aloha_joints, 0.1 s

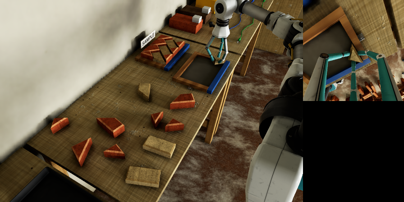R joints 101 83 -89 65 -94 94 -54, 481 -679 39, -4 -4 -100, -81 -58 6, 27, tips 0 -19 199, 18 11 201, -17 10 201. Torso joints 233. Base. Camera 110 427 774, 43 -59 -69, -81 -59 0
[1.756, 1.453, -1.554, 1.131, -1.644, 1.639, -0.947, 0.16, 0.000, -0.019, 0.199, 0.018, 0.011, 0.201, -0.017, 0.010, 0.201, 0.233, 0.000, 0.000, 0.000]

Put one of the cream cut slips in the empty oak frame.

[1.745, 1.455, -1.557, 1.134, -1.639, 1.625, -0.945, 0.07, 0.000, -0.004, 0.195, 0.002, -0.001, 0.195, -0.002, 0.000, 0.196, 0.234, 0.000, 0.000, 0.000]
